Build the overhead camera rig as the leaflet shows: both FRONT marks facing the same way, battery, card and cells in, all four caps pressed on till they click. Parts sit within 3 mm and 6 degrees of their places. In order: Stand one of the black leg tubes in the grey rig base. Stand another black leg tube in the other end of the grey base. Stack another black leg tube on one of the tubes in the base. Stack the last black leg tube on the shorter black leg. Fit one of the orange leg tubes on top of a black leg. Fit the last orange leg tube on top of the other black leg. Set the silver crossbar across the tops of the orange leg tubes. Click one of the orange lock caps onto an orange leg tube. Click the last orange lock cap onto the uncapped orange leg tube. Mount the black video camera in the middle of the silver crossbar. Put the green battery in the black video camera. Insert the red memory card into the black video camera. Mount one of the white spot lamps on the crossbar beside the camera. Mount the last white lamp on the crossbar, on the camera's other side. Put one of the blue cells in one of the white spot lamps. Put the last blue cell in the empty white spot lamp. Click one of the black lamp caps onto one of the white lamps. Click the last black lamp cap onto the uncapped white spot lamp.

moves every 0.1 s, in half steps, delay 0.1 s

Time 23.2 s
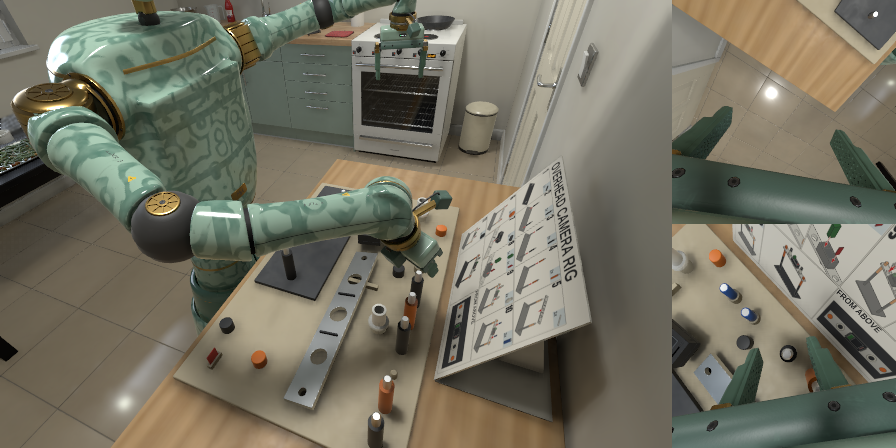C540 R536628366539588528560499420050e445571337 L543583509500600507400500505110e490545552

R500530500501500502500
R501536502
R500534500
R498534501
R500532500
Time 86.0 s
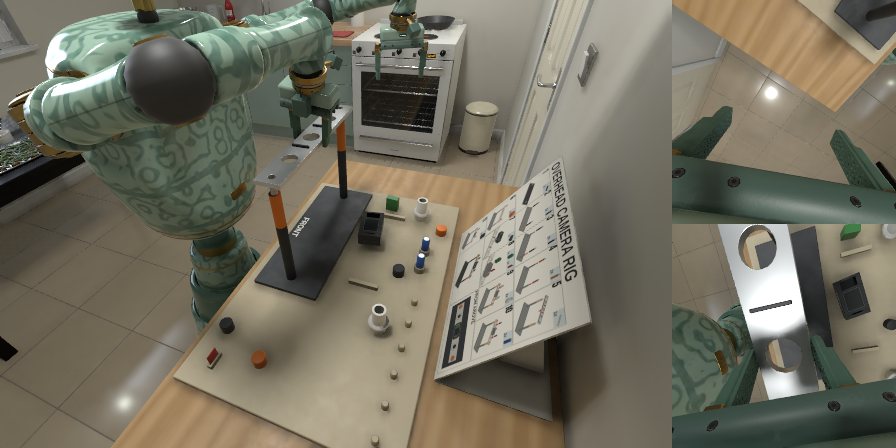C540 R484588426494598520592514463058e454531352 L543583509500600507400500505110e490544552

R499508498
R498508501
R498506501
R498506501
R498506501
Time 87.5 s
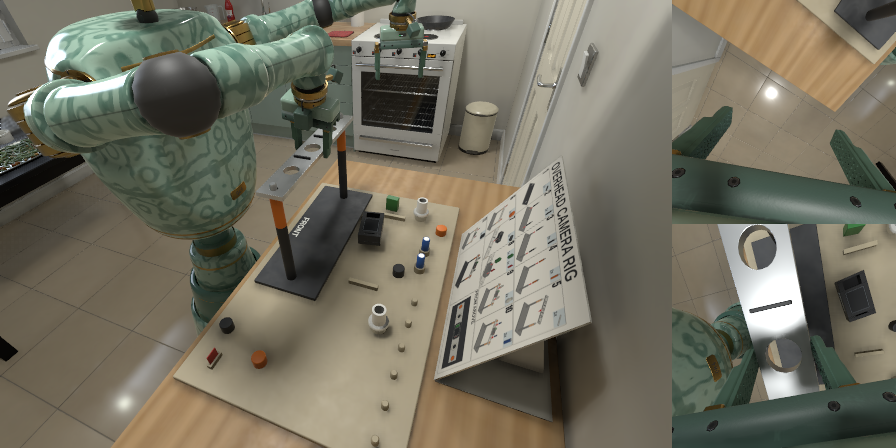C540 R484595426494598520592513463058e455535352 L543583509500600507400500505110e490544552

hold
hold
hold
hold
R497500499500500500511
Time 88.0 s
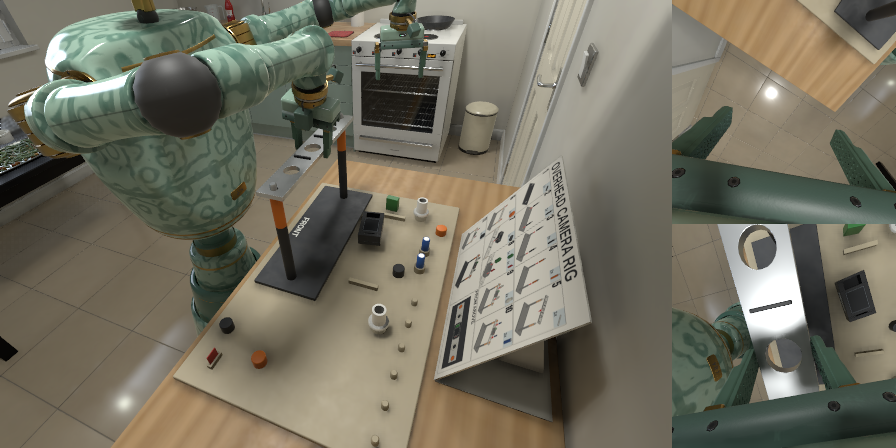C540 R484595426494598520592514463058e455535352 L543583509500600507400500505110e490544552

hold
hold
hold
R500492500
R500472500
R499454492
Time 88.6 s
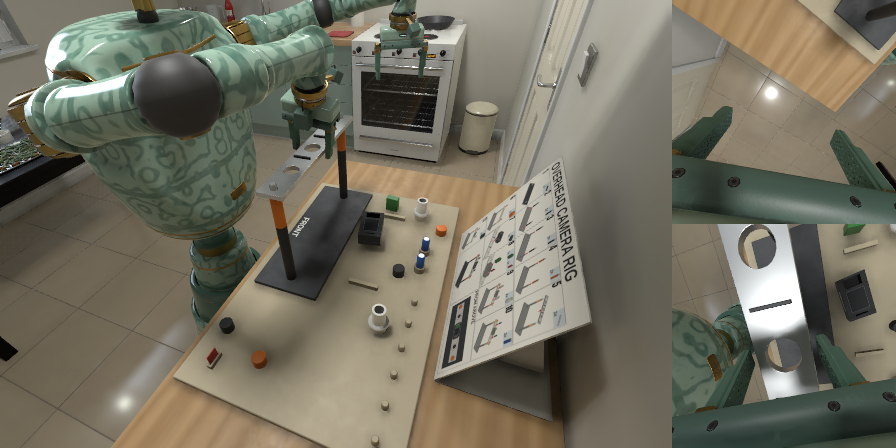C540 R484594426494598520592514463069e455535352 L543583509500600507400500505110e490544552

R493448468498502501500
R487454438496504500500
R483468409494504501500
R480484391492506501485
R478494386490506502500
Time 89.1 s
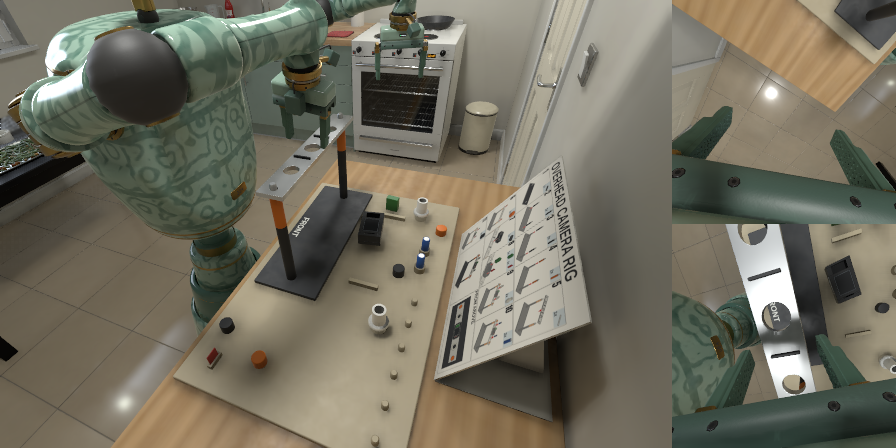C540 R482583415494598518591513460069e447528344 L543583509500600507400500505110e490544552

R476500386490506502500
R473508385488506503500
R471514386487506501500
R468524388487508501500
R465536393488508503500
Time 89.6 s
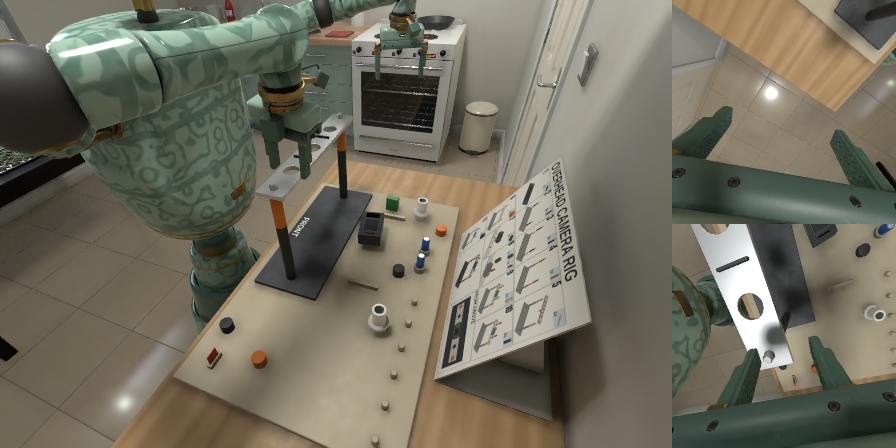C540 R476584385494599510588510454054e430527327 L543583509500600507400500505110e490544552

R466554404486506504500
R466568415486506502500
R466582425486508502500
R467590432488508503500
R470594439488506503500
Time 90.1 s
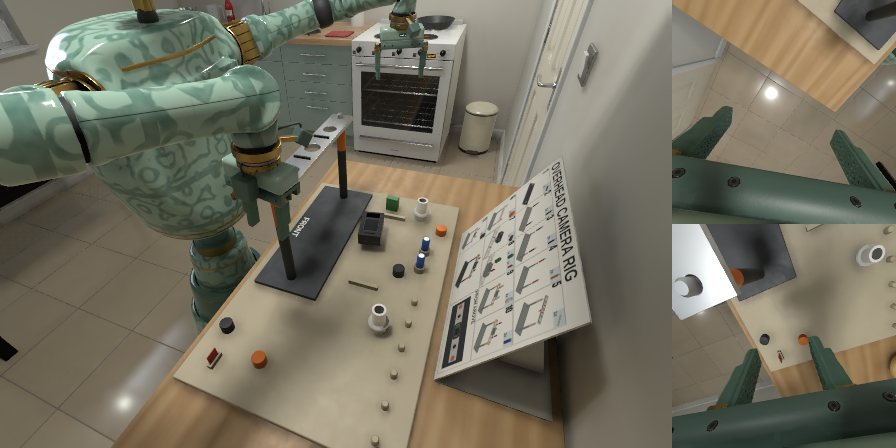C540 R467599361493600500585506447054e415533317 L543583509500600507400500505110e490544552

R473596442488506503500
R475598446488506503500
R476598447490504502500
R478598448492504501500
R482596451492504501500
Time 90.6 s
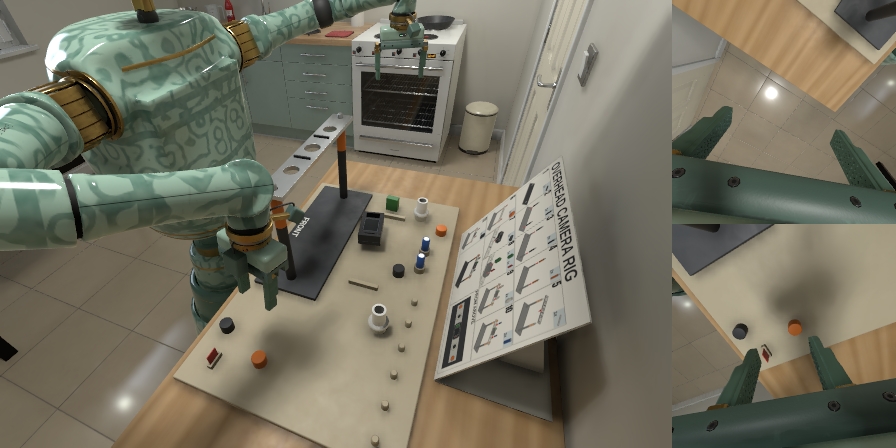C540 R460625346489599491582503442054e410545313 L543583509500600507400500505110e490544552

R483590459492504501500e501536497
R487578469494504501500e507530501
R492552482496502500500
R496530491
hold
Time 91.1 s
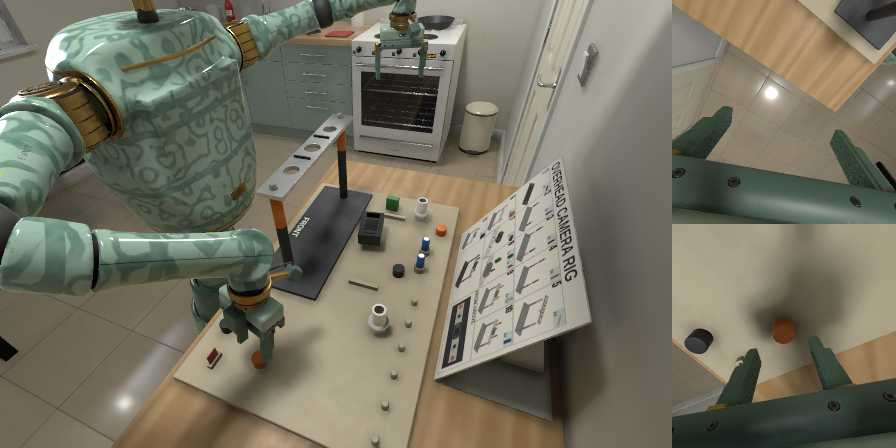C540 R456648336488598485580501439054e411555313 L543583509500600507400500505110e490544552

R500502500
hold
hold
R501512502
R501524502
R501528502499500498500
